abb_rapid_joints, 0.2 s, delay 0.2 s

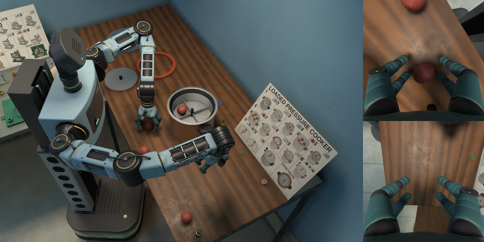R joints 105 28 -96 51 111 -101 -7, 584 -211 232, -11 17 -98, 85 53 0, 53, tips 19 -34 131, 19 35 131, -19 34 131, -19 -34 131. L joints 97 51 -114 137 -98 63 -105, 302 101 40, -4 -20 -98, -98 19 0, 56, tips 19 36 131, 19 -36 131, -19 -36 131, -19 36 131. Torso joints 647. Base. Camera 505 -843 1282, -3 62 -78, 100 4 0
T_ROB_R: MoveAbsJ [104.6,27.8,-95.7,50.6,111.1,-100.6,-6.9], vmax, fine, tool0;
T_ROB_R: g_MoveTo 52.5;
T_ROB_R: Set_thumb [18.6,-34.2,131.2];
T_ROB_R: Set_index [18.6,34.5,131.1];
T_ROB_R: Set_middle [-18.6,34.0,131.5];
T_ROB_R: Set_ring [-18.6,-34.3,131.2];
T_ROB_L: MoveAbsJ [96.6,51.5,-114.2,137.3,-98.5,62.6,-105.4], vmax, fine, tool0;
T_ROB_L: g_MoveTo 56.0;
T_ROB_L: Set_thumb [18.6,36.3,131.0];
T_ROB_L: Set_index [18.6,-36.0,131.3];
T_ROB_L: Set_middle [-18.6,-35.9,131.2];
T_ROB_L: Set_ring [-18.6,36.0,131.0];
Set_torso [646.9];
Set_base [0.0,0.0,0.0];

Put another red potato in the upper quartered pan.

T_ROB_R: g_MoveTo 52.7;
T_ROB_R: Set_index [18.6,35.0,131.3];
T_ROB_R: Set_middle [-18.6,34.2,131.5];
T_ROB_R: Set_ring [-18.6,-34.2,131.2];
T_ROB_L: MoveAbsJ [95.8,51.1,-114.6,137.0,-99.8,62.1,-104.9], vmax, fine, tool0;
T_ROB_L: g_MoveTo 42.3;
T_ROB_L: Set_thumb [18.6,22.3,131.0];
T_ROB_L: Set_index [18.6,-27.0,131.3];
T_ROB_L: Set_middle [-18.6,-25.9,131.2];
T_ROB_L: Set_ring [-18.6,27.0,131.1];
Set_base [0.1,0.1,0.0];
